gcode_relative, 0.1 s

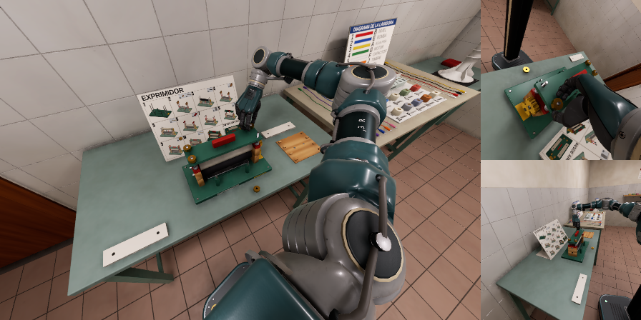R 455 -431 193, 0 0 -100, -24 97 0, 32, tips 15 23 124, 24 70 125, 6 70 125, -10 40 66, -22 39 59. Base. Head -43 52. Camera 110 -57 609, 45 -42 -79, -68 -73 0

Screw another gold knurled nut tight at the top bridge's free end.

G91 G1 X-0.6 Y-0.4 Z0.1 A0.0 B0.0 C0.0 S32.0
